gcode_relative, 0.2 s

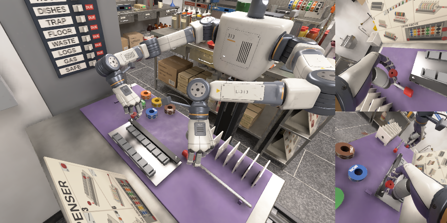R 646 -152 91, 0 1 -100, -11 99 1, 20, tips 15 28 124, 24 63 125, 7 65 125, -10 41 57, -22 42 52. L 639 162 100, 0 0 -100, -68 -74 0, 21, tips 15 -28 124, 24 -63 125, 6 -64 125, -10 -43 55, -22 -42 50. Base. Camera 930 323 568, -55 -53 -65, -71 70 4

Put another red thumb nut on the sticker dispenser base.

T1 G91 G1 X3.7 Y-12.1 Z-9.6 A-0.1 B-0.2 C2.0 S5.7
T1 M100 (middle) -0.5 -1.5 -0.8
T1 M100 (ring) 0.0 0.7 -1.1
T2 G91 G1 X5.9 Y-22.1 Z-2.1 A0.0 B0.0 C7.4 S5.9
